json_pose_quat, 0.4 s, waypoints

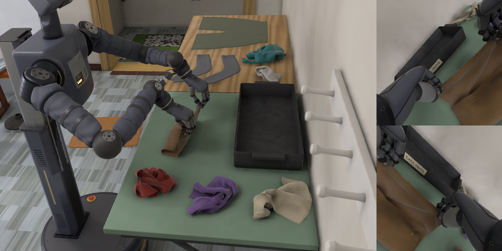R 533 -42 116, 2 -1 -100, 100 7 2, 0, tips 16 54 118, 23 63 127, 3 55 124, -12 52 122, -27 54 109. L 561 159 116, 1 0 -100, -96 28 -1, 0, tips 17 -52 120, 17 -63 126, 3 -53 123, -13 -53 122, -28 -55 110. Base. Camera 801 -1345 1019, -16 82 -55, 99 15 -6
{"right": {"position": [0.533, -0.042, 0.116], "rotation": [0.009, 0.682, 0.731, 0.005], "gripper": 0.000, "thumb": [0.016, 0.054, 0.118], "index": [0.023, 0.063, 0.127], "middle": [0.003, 0.055, 0.124], "ring": [-0.012, 0.052, 0.122], "little": [-0.027, 0.054, 0.109]}, "left": {"position": [0.561, 0.159, 0.116], "rotation": [0.005, -0.601, 0.799, -0.003], "gripper": 0.000, "thumb": [0.017, -0.052, 0.120], "index": [0.017, -0.063, 0.126], "middle": [0.003, -0.053, 0.123], "ring": [-0.013, -0.053, 0.122], "little": [-0.028, -0.055, 0.110]}, "base": [0.000, 0.000, 0.000]}

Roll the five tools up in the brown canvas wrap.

{"right": {"position": [0.500, -0.039, 0.124], "rotation": [0.023, 0.682, 0.731, 0.023], "thumb": [0.020, 0.073, 0.106], "index": [0.020, 0.037, 0.116], "middle": [0.004, 0.048, 0.120]}, "left": {"position": [0.532, 0.161, 0.124], "rotation": [0.020, -0.601, 0.798, -0.025], "thumb": [0.020, -0.074, 0.106], "index": [0.020, -0.038, 0.116], "middle": [0.004, -0.048, 0.120]}}
